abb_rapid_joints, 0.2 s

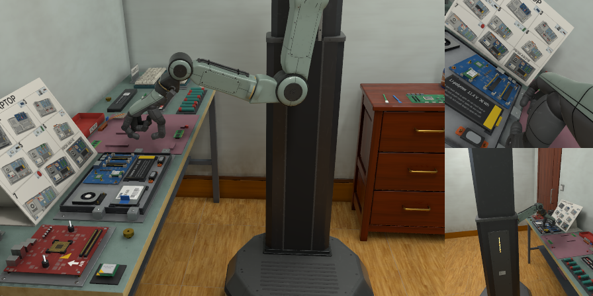R joints 78 3 109 -7 -74 12, 180 -504 65, 1 -1 -100, -1 -100 1, 22, tips 22 28 128, 22 85 130, 8 52 89, -13 49 79. Torso joints 701. Base. Camera 1442 -106 618, -90 -11 -41, -11 99 -4
MoveAbsJ [78.3,2.5,108.6,-7.1,-74.4,12.2], vmax, fine, tool0;
g_MoveTo 21.6;
Set_thumb [22.0,27.7,128.4];
Set_index [22.5,84.5,130.3];
Set_middle [8.0,52.4,89.0];
Set_ring [-13.3,48.7,79.4];
Set_torso [700.9];
Set_base [0.0,0.0,0.0];

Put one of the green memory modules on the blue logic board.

MoveAbsJ [86.9,-1.2,112.7,-1.9,-74.6,3.7], vmax, fine, tool0;
g_MoveTo 21.7;
Set_index [22.3,83.8,130.3];
Set_middle [8.1,52.3,89.0];
Set_ring [-13.3,48.7,79.6];
Set_base [-0.1,0.0,0.0];
